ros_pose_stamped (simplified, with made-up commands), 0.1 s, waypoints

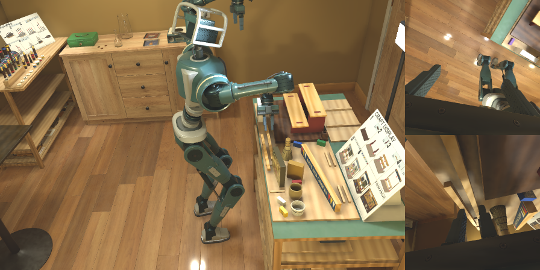R 323 -208 897, -16 -62 -77, 97 -25 0, 23. L 332 335 1273, 0 0 -100, 0 -100 0, 110. Base. Camera -252 -1645 2014, 12 80 -59, 97 -21 -9
right_pose: {position: {x: 0.3229, y: -0.2082, z: 0.8973}, orientation: {x: 0.744, y: 0.575, z: -0.268, w: 0.209}}
right_gripper: {position: 0.0230}
left_pose: {position: {x: 0.3323, y: 0.3346, z: 1.2733}, orientation: {x: 1.000, y: 0.000, z: 0.000, w: 0.000}}
left_gripper: {position: 0.1100}
base: {forward: 0.0000, left: 0.0000, turn_left: 0.000}

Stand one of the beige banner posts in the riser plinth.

right_pose: {position: {x: 0.3165, y: -0.2375, z: 0.8623}, orientation: {x: 0.744, y: 0.577, z: -0.265, w: 0.209}}
left_pose: {position: {x: 0.3325, y: 0.3342, z: 1.2731}, orientation: {x: 1.000, y: 0.000, z: 0.000, w: 0.000}}
base: {forward: 0.0002, left: 0.0001, turn_left: 0.000}
